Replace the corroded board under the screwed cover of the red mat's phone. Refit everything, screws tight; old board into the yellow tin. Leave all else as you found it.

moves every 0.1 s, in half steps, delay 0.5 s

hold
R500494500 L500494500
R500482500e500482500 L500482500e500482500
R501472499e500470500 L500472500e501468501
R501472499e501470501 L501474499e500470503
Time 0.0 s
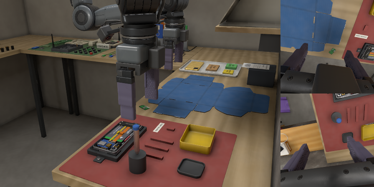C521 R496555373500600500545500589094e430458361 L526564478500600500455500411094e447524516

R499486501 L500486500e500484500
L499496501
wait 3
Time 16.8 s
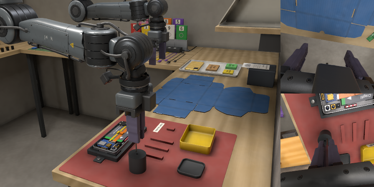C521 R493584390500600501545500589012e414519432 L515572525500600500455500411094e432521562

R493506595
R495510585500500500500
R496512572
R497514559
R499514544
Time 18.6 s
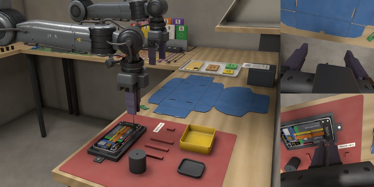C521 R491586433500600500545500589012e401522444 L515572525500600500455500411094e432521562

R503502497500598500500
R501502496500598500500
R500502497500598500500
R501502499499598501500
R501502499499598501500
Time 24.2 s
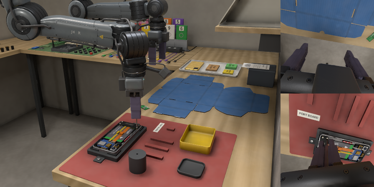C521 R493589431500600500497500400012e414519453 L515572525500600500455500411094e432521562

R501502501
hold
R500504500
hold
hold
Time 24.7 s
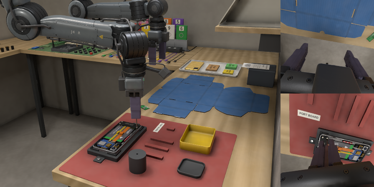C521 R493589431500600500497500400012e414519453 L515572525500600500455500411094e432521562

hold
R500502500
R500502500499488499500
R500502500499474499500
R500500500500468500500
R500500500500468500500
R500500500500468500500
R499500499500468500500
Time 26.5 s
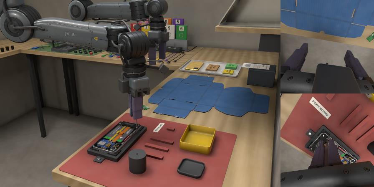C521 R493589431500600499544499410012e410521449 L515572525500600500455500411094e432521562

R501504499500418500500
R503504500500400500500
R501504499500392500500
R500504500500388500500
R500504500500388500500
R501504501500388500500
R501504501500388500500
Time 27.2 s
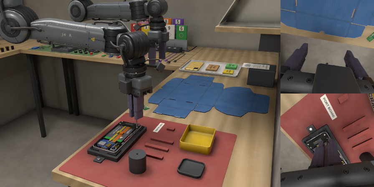C521 R493589431500600500568500426012e408521448 L515572525500600500455500411094e432521562

R501504501499388499500
R500504503499388499500
R500504503500388500500
R500504503499388501500
R500504503500388500500
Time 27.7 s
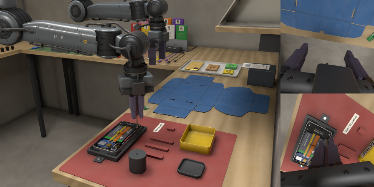C521 R493589431500600500598500521012e405522444 L515572525500600500455500411094e432521562

R499504501500388500500e515496476
R499504501500388500500
R499504501500388500500
R499504501500388500500
R499504501500388500500
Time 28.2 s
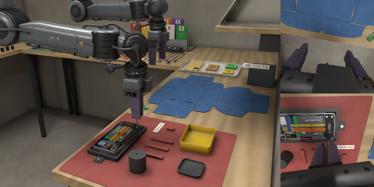C521 R493589431500600500518500598012e405522441 L515572525500600500455500411094e432521562

R499504501500388500500
R499504501500388500500
R499504501500388500500
R499504501500388500500
R499504501500388500500
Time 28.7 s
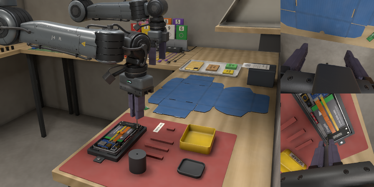C521 R493589431500600500430500571012e410520434 L515572525500600500455500411094e432521562

R499504501500388500500
R497504500499392499500
R497504500499410499500
R500504500500432500500e507486479
R500504500501464501500
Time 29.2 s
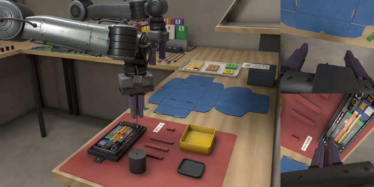C521 R493589431500600500407500463012e417516421 L515572525500600500455500411094e432521562

R499504501500488500500
hold
hold
R500500500500506500500
R500496500500516500500
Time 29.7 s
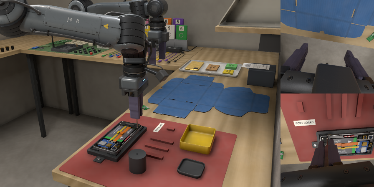C521 R493589431500600500466500406012e422509410 L515572525500600500455500411094e432521562

R499494501500534500500
R501494501500552500500
R501498501500572500500
R501500501500590500500
R501502501500598500500e483524545
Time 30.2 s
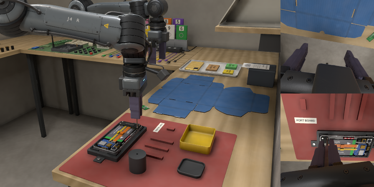C521 R493589431500600500474500403012e421509409 L515572525500600500455500411094e432521562

R501502501500600500500
R501500501500600500500
R501500499499600499500
R501500499499600499500
R501500501500600500500
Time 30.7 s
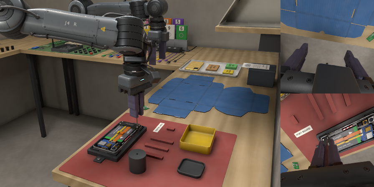C521 R493588431500600500426500433012e419512415 L515572525500600500455500411094e432521562

R503500500500600500500
R501500499500598500500
R501500499499598499500
R501500499497600500500
R501500499500600500500
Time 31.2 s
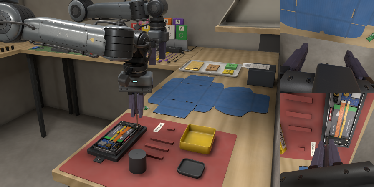C521 R493589431500600500403500523012e414518428 L515572525500600500455500411094e432521562

R500500500500594500500
R501500499499578499500
R501500499499558499500
R501500499500532500500
R500500500500510500500
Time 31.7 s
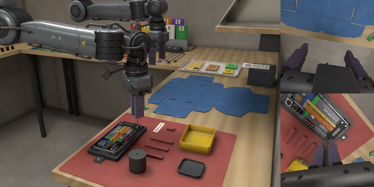C521 R494589431500600500456500590012e408521437 L515572525500600500455500411094e432521562

hold
hold
hold
hold
hold
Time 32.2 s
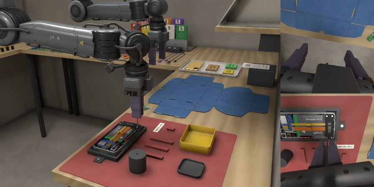C521 R494589431500600500529500596012e406521440 L515572525500600500455500411094e432521562

hold
R499500501
R497502500
R499506499
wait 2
R501502501500476500500
R501502501500450500500
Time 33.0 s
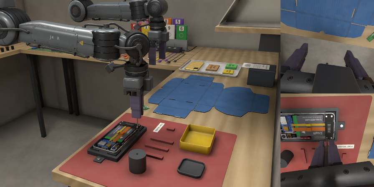C521 R494589431500600500529500596012e406521440 L515572525500600500455500411094e432521562

R501502501500424500500
R500502503501406499500
R499502501501398499500
R499502501500396500500
R499502501499396501500
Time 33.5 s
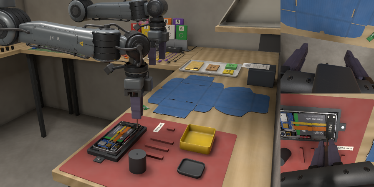C521 R494589431500600500516500599012e406521440 L515572525500600500455500411094e432521562

R499502501500398500500
R499502501500398500500
R500502500500396500500
R500502500500396500500
R499502501500398500500
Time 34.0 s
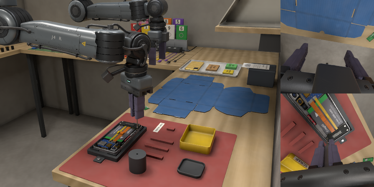C521 R493589431500600500432500574012e409520435 L515572525500600500455500411094e432521562

R499502501500398500500
R500502500500398500500
R500502500500398500500
R500502500500402500500
R500502500500418500500e508484472
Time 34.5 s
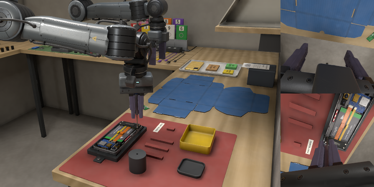C521 R493589431500600500401500484012e416517424 L515572525500600500455500411094e432521562

R500502500500438500500
R500502500499466499500
hold
hold
hold
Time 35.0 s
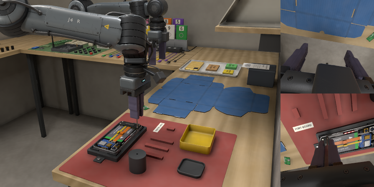C521 R493589431499600500456500410012e422510411 L515572525500600500455500411094e432521562

R500498500500508500500
R500494500500518500500
R501494501501536499500
R501496501500554500500
R500498503500578500500
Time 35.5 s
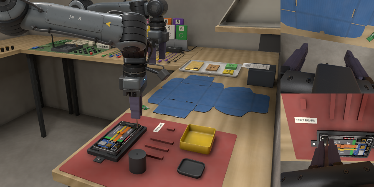C521 R493589431500600500477500403012e423508408 L515572525500600500455500411094e432521562

R501498501500598500500e483524540
R500500500500606500500
R501502501500608500500
R503500500499608499500e479522552
R500500500499608501500
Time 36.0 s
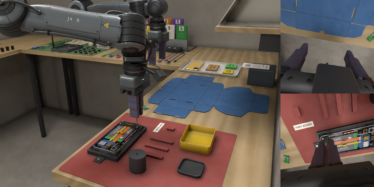C521 R493588431500600500452500412012e422510410 L515572525500600500455500411094e432521562

R499502501500608500500
R501500499499606499500
R500500497499606499500
R500500500500606500500
R500498500500606500500
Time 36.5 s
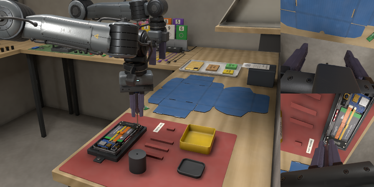C521 R493588431500600500400500504012e417516422 L515572525500600500455500411094e432521562

R501498499499606499500
R501500499499608499500
R500500500500606500500
R499500499500606500500
R500500497499606499500
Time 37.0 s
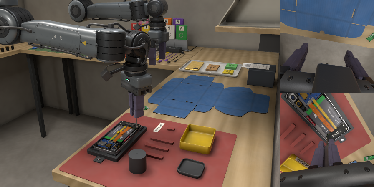C521 R493588431500600501453499588012e410520435 L515572525500600500455500411094e432521562

R499500499500606500500
R500500500500608500500
R500500500500608500500
R497500500499606501500
R497500500499606501500
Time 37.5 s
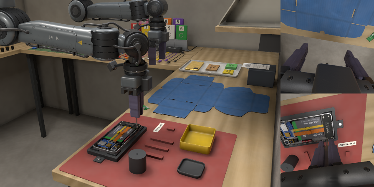C521 R493588431500600500543500590012e405522441 L515572525500600500455500411094e432521562

R500500500499608499500
R500500500499608499500
R497500500500606500500
R499500501500606500500
R499500501499608501500e516498507
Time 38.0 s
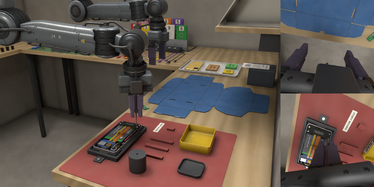C521 R493588431500600500600500499012e404522444 L515572525500600500455500411094e432521562

R500500500499606501500
R500498500500602500500
R500500503500586500500
R500500503499564501500
R501500499499534501500
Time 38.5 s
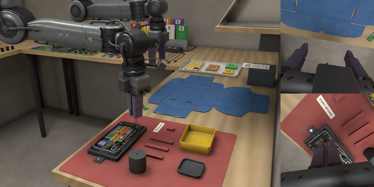C521 R492588431500600500549500413012e407521447 L515572525500600500455500411094e432521562

R501500499500510500500
hold
hold
hold
hold
